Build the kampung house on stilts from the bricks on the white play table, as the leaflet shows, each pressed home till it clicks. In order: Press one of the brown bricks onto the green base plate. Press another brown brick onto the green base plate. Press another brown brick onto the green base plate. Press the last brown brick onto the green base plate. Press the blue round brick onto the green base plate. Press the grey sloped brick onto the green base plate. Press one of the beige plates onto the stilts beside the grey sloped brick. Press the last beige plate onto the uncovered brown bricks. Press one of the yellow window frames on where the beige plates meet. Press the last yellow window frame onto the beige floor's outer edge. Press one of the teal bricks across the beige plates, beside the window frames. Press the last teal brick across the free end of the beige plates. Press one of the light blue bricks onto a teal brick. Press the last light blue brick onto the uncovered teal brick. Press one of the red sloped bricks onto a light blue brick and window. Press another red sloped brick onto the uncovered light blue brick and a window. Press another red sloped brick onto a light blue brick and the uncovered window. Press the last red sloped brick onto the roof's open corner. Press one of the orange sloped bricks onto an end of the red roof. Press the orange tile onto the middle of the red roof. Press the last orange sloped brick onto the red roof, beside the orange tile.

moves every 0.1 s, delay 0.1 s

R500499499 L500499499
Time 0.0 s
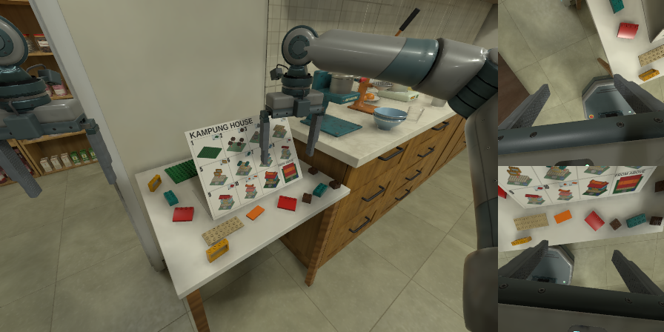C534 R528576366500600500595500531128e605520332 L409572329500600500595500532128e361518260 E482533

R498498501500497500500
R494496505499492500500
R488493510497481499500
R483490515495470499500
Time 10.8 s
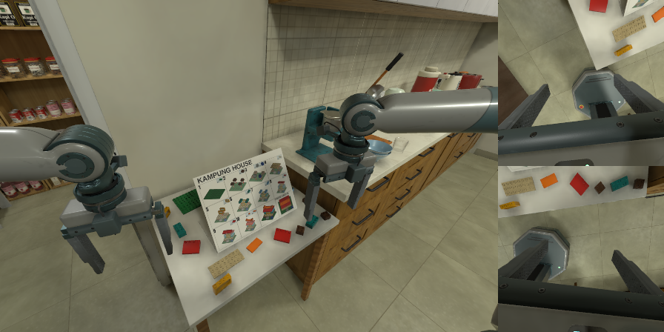C534 R556606342500600500595500531128e635528311 L439610310500600500595500532128e365528272 E482533

Re497481507 Le499489507
Re497481507 Le500489507
Re496481508 Le499489506
Re496481508 Le500489506
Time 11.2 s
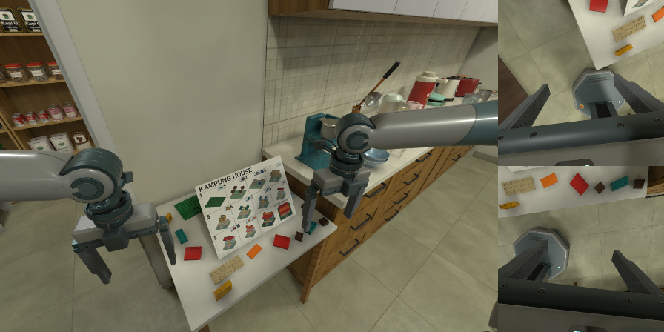C534 R556615342500600500595500531128e634531312 L439619310500600500595500532128e365533274 E482533

Re496481508 Le500490506
R500498499e495481508 Le500490506
Re495482508 Le500491506
Re495482509 L499499499e501490506
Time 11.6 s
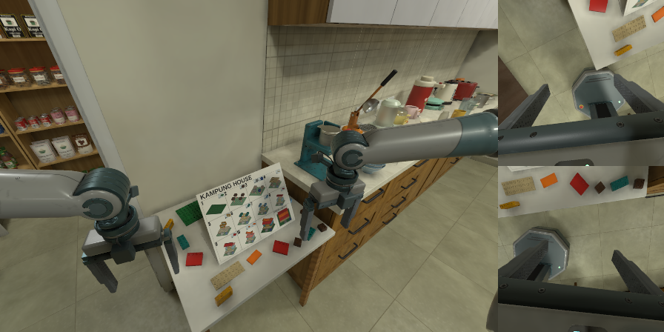C534 R556626342500600500595500531128e633534315 L439630310500600500595500532128e365539277 E482533

Re495483508 Le501491505
Re494484508 Le501492504
Re494486508 Le500494504
R499498498e494487508 Le501494503
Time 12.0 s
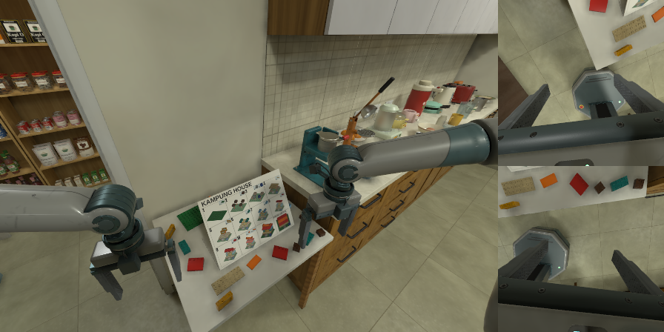C534 R556633342500600500595500531128e633537317 L439637310500600500595500532128e365544278 E482533

Re495488507 Le501494503
Re495489507 Le502494502
Re495490506 Le501495503
hold
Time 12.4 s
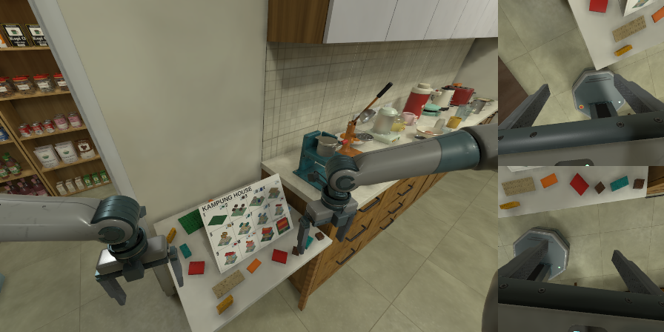C534 R556640342500600500595500531128e631540318 L439644310500600500595500532128e365549279 E482533

Re495492505 L500498499e501497502
Re496493505 Le501497501
hold
R500498499e496495504 L499499498e500498501
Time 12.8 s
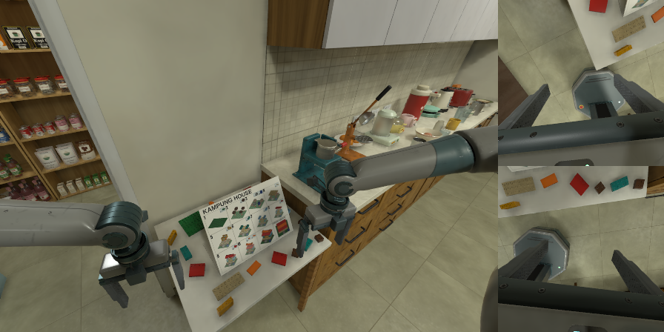C534 R556644342500600500595500531128e630541320 L439648310500600500595500532128e366551280 E482533

Le499498500
hold
hold
hold
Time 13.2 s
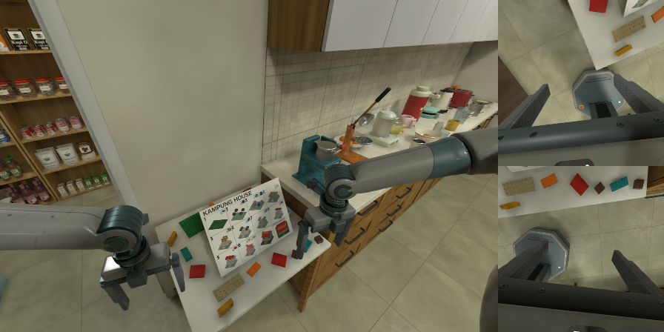C534 R556645342500600500595500531128e630541320 L439649310500600500595500532128e366552280 E482533

hold
B502498495
B507493484
R500499499 B513487470
B519481457
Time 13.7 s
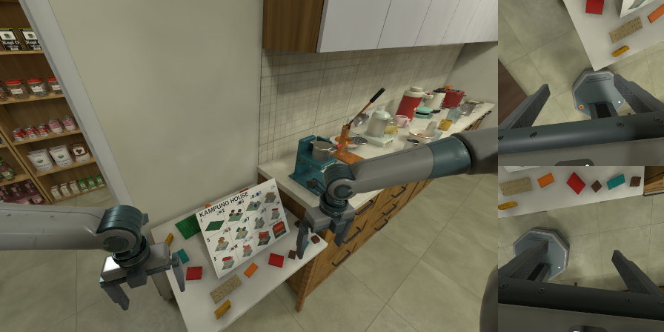C533 R557645343500600500595500531128e630541322 L440649311500600500595499532128e365552279 E482533

B523476445
B527472435
R502500499500500500500 B530468428
B531466424
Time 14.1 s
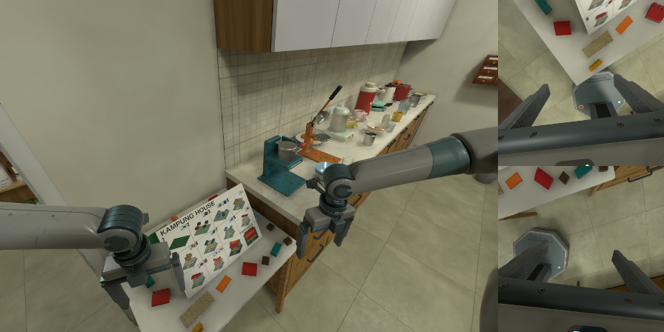C534 R557645342500600500595500531128e627541321 L440649310500600500595500532128e363552274 E482533

B532465422
B531466422
R501498498 B530467424
R500498498 B528469430
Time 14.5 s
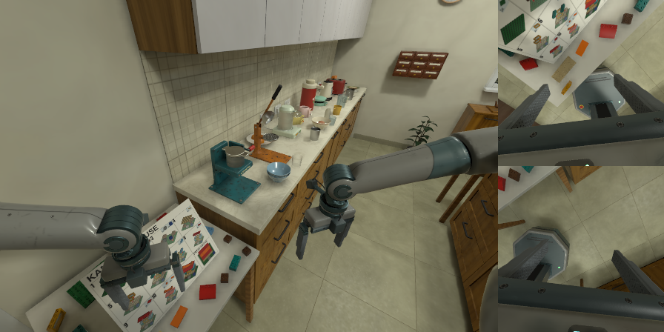C534 R556645342500600500595500531128e626541321 L439649310500600500595500532128e363552274 E482533

B525473439
B521478449
B516484461
B511490475
